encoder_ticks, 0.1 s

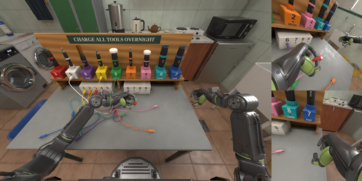R joints 4 36 20 121 50 -84 32, 447 -338 114, 17 43 -89, 96 -28 5, 17, tips 17 25 107, 17 69 107, 6 44 74, -10 40 66, -21 39 60. L joints 21 29 -28 110 77 -54 33, 421 3 106, -31 -83 -46, -93 36 -1, 3, tips 18 -33 107, 19 -58 109, 6 -45 62, -11 -44 55, -23 -42 50. Torso joints 387. Base. Head 0 46. Camera 102 0 557, 70 0 -72, 0 -100 0
2098,2461,2275,3429,2619,1095,2414,17,17,25,107,17,69,107,6,44,74,-10,40,66,-21,39,60,2284,2377,1728,3302,2924,1429,2421,3,18,-33,107,19,-58,109,6,-45,62,-11,-44,55,-23,-42,50,387,0,0,2048,2048,2570

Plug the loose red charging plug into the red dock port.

2098,2462,2276,3428,2619,1095,2414,17,17,25,107,17,69,107,6,44,74,-10,40,66,-22,40,59,2297,2413,1794,3259,3096,1384,2348,0,21,-48,99,22,-40,97,6,-45,62,-11,-44,55,-21,-42,50,387,0,0,2048,2047,2569
